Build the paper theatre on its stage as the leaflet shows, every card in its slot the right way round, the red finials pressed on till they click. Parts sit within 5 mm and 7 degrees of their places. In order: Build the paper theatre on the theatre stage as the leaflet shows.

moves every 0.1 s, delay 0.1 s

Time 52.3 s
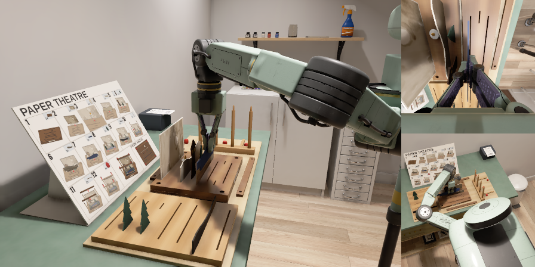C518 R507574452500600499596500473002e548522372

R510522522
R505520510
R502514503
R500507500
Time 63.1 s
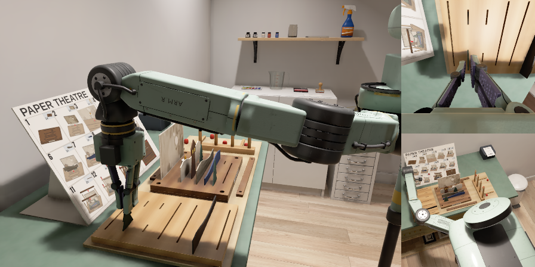C518 R460585390500600500596500473010e547538367

R500513500
R500505500
hold
hold
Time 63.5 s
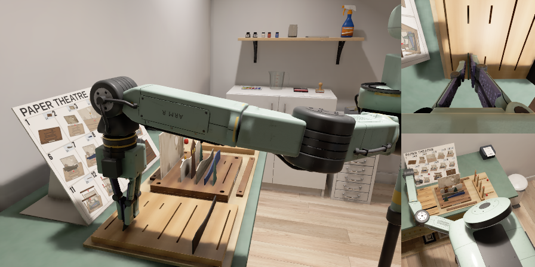C518 R460589390500600500596500473010e547540366

hold
R500500500500500500490
hold
hold
hold
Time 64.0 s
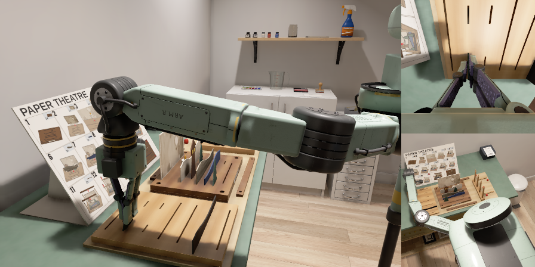C518 R460589390500600500596500473002e547540366

R500495500
R500486500
R501476502
R505470506
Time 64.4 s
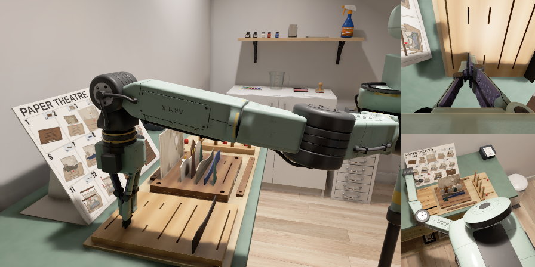C518 R461584390500600500596500473002e547538367

R512469516
R522474528
R529478538
R532481541
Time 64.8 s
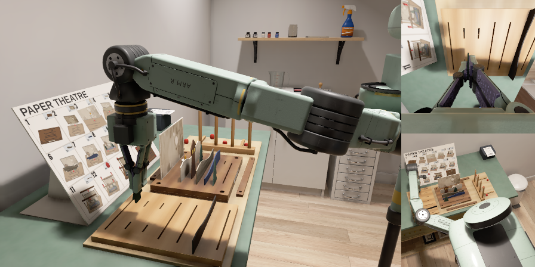C518 R468572400499600499596500473002e550531366

R533481544
R533481543
R533480543
R533480543
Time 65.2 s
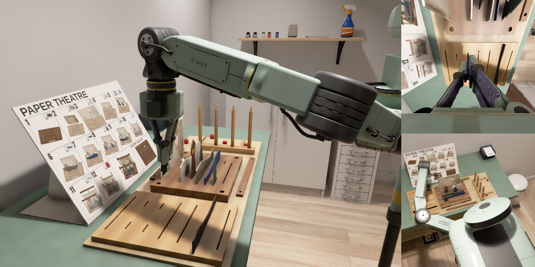C518 R482564418499600499596500473002e552526366

R533481544
R532485543
R533494544
R533506544e496492510
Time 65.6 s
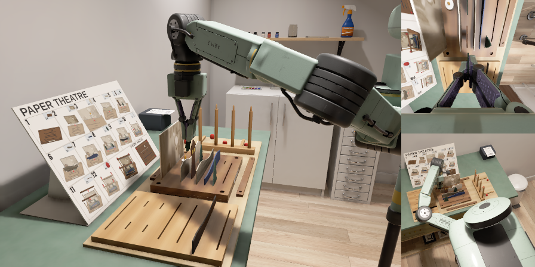C518 R495558436500600500596500473002e551521370

R533517544
R532522542
R532523542
R532523542
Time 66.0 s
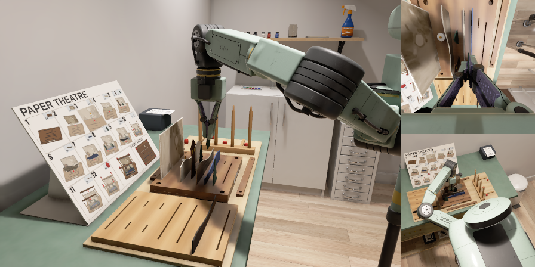C518 R508566455500600499596500473002e548519375

R529526538e484508516
R523529531e480521514
R516528521501500500500e483523509
R508523510
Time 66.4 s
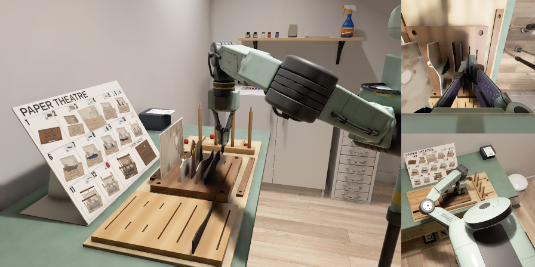C518 R518578468500600500596500473002e540525381

R502514503
R500507500
hold
hold
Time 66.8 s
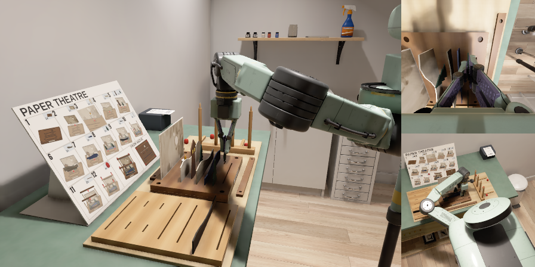C518 R518581468500600500596500473002e540527381

hold
R500503500
R500507500
R500510500
R500510500
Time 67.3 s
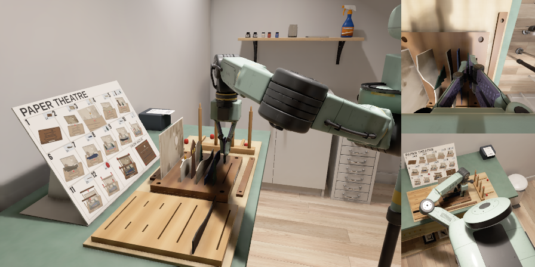C518 R518584468500600500596500473002e539528381

R500508500
R500507500
R500504500
hold
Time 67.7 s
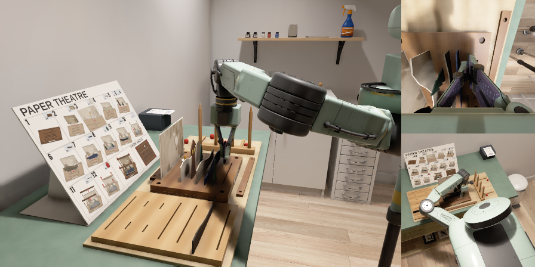C518 R518587469500600500596500473002e539529380

R500501500
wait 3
R500500500500500500514
R500500500500500500503
R500496500
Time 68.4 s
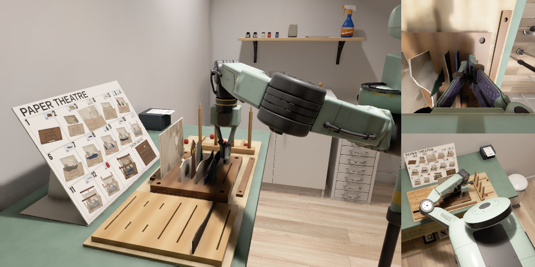C518 R518587469500600500596500473007e539529380

R500487500
R500475500
R500463500
R499460498
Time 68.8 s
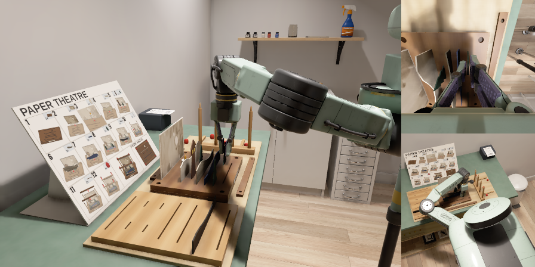C518 R518580469500600500596500473008e540525381

R499464494
R496477484
R493491470
R490500457
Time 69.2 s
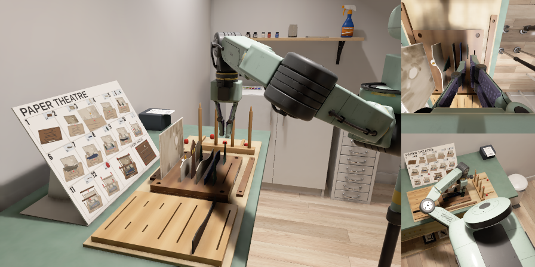C518 R517567464500600500596500473008e544522377

R488504450
R488505448
R488506446
R488506447e527511471
